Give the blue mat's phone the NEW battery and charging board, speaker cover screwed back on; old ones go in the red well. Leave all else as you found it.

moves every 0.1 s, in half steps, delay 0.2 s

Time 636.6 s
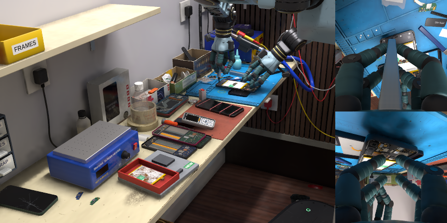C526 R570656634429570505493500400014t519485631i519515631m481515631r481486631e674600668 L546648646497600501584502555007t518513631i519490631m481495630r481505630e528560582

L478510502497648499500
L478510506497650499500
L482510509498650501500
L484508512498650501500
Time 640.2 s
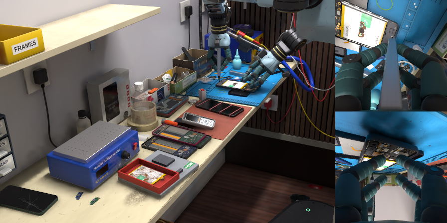C526 R570656634429570505493500400014t518485631i519515631m481515631r481486631e674600668 L545647655502600499401502511007t518513631i519490631m481495630r481505630e534558587

L486504492500396500500
L493508492500442500500
Rt501499501 L499512494
L500516496
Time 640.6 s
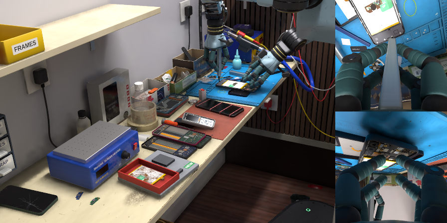C526 R570656634429570505492500400014t518485631i519515631m481515631r481486631e674600668 L542647655502600500420502441007t518513631i519490631m481495630r481505630e533557586

hold
Lt501485494i499527484
Li499527484
Li499526484
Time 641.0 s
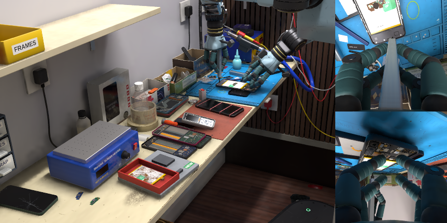C526 R570656634429570505492500400014t519485631i519515631m481515631r481486631e674600668 L542648654502600500423502436007t518513631i519490631m481495630r481505630e533557586

Li499526485
Li499526485
L502510499501514502500i499526485
L505510501501536502500i499526485
Ri500502502 L511510503501570502500i499526485
L514510503500604500500i499526485
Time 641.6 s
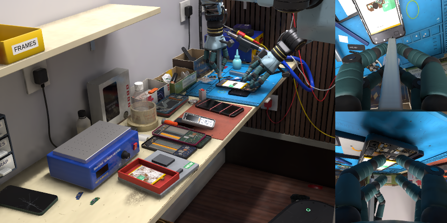C526 R570656634429570505492500400014t519485631i519515631m481515631r481486631e674600668 L542648655502600500421502439007t519513631i519490631m481495630r481505630e533557586

L517510501500630500500i499526485
L520510497500644500500i499526485
Ri500503501 L520510495500648500500i499526485e505508504
L520512490500650500500
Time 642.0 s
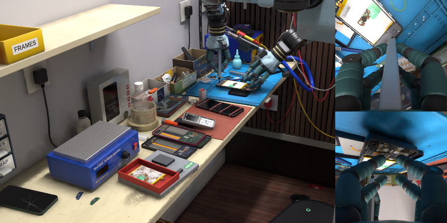C526 R570656634429570505493500400014t519485631i519515631m481515631r481486631e674600668 L544648655502600499400502492007t519513631i519490631m481495630r481505630e534559587

Rt501499501 L517510485500650500500
L513510483500650500500
L508510479500650500500
L504510476502650499500
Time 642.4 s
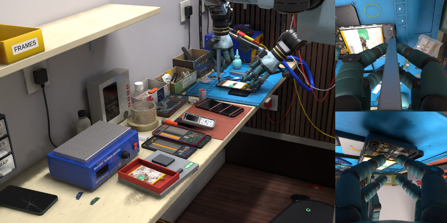C526 R570656634429570505493500400014t519485631i519515631m481515631r481486631e674601668 L548648653500600498428502569007t519513631i519490631m481495630r481505630e534560587

L500510477502650499500
L496510479499650498500
L490510480499650498500
L487510482500650500500
